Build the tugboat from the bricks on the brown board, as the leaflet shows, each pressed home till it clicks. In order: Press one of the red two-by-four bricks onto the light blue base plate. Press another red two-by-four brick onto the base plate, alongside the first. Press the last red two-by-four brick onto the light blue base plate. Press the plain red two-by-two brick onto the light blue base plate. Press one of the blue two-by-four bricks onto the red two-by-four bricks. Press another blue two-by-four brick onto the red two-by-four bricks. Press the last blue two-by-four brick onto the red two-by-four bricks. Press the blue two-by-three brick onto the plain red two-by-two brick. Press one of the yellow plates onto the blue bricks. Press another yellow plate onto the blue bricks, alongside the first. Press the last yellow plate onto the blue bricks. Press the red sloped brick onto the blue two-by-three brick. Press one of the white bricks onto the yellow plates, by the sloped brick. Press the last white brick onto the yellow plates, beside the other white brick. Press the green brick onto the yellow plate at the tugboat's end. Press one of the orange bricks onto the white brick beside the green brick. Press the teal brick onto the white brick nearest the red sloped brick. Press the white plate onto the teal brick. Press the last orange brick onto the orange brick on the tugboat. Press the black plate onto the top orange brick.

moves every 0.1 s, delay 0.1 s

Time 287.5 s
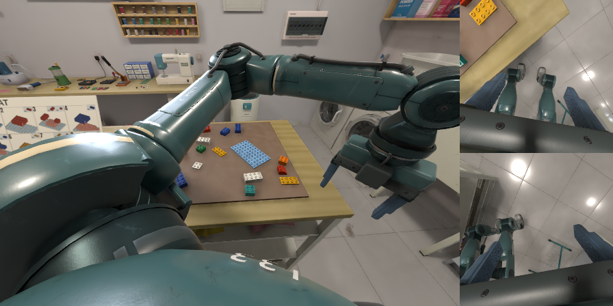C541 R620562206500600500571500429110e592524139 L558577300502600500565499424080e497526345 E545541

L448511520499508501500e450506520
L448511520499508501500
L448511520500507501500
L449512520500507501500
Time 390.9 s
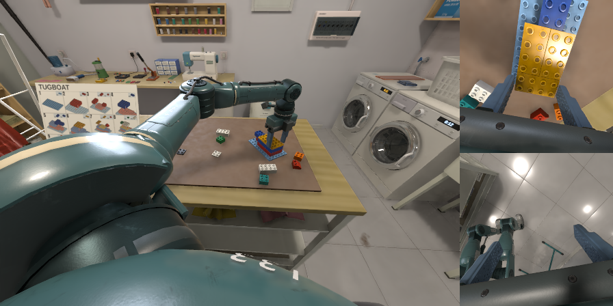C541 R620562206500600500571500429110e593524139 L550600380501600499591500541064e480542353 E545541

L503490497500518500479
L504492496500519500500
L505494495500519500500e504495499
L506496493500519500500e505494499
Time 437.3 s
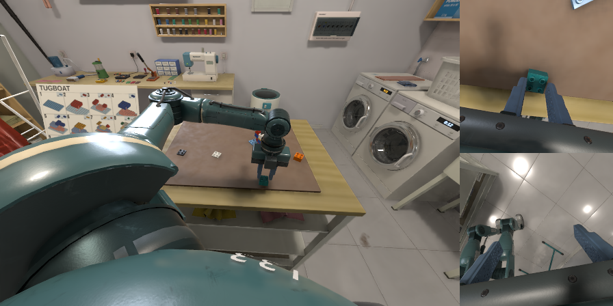C541 R620563206500600500571500429110e593525138 L532610342500600500599500483029e458550354 E545541

L500502500
hold
hold
L500500500500500500470
hold
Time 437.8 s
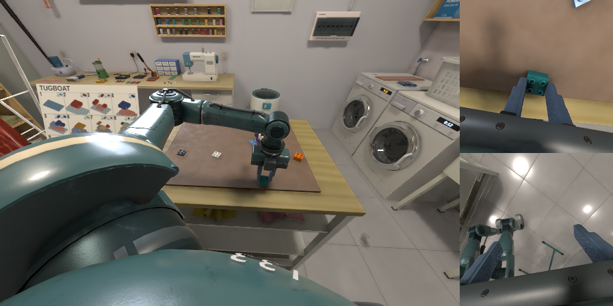C541 R620563206500600500571500429110e593525138 L532611342500600500598500482029e458550354 E545541

hold
hold
hold
hold
L500486500500497500500
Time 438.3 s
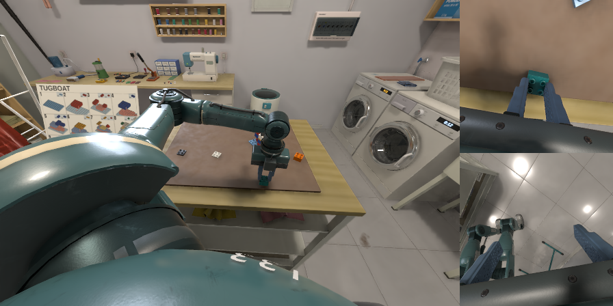C541 R620563206500600500571500429110e593525138 L532611342500600500598500482024e458550354 E545541

L501471502500494500500
L502460511500491500500
L504458522500488501500
L507466535500486501500
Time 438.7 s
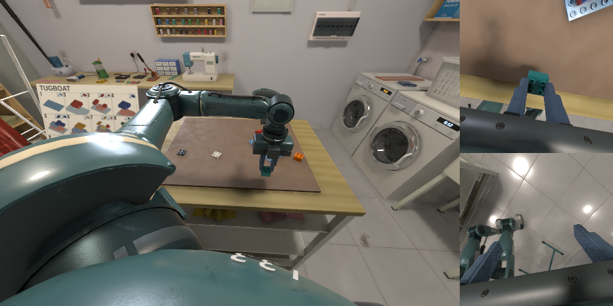C541 R620563206500600500571500429110e593525139 L533596347500600500600500495024e458545355 E545541

L509476546500485500500e508488500
L509483551500485500500e511489500
L509484553501485500500
L510484552501486500500
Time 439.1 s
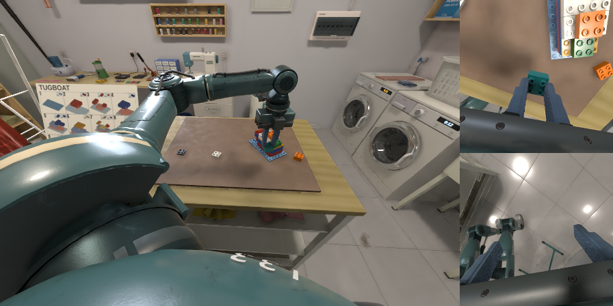C541 R620563206500600500571500429110e593525139 L537586367500600499598500517024e463540355 E545541

L510484553501486500500
L510487553501485500500
L510490550501486500500
L507503537501489500500
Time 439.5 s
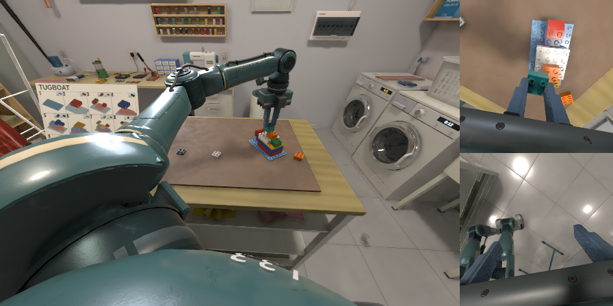C541 R620563206500600500571500429110e593525139 L542580389500600499592501538024e477537353 E545541

L504516521502492500500
L501516510
hold
L500501500500500500500
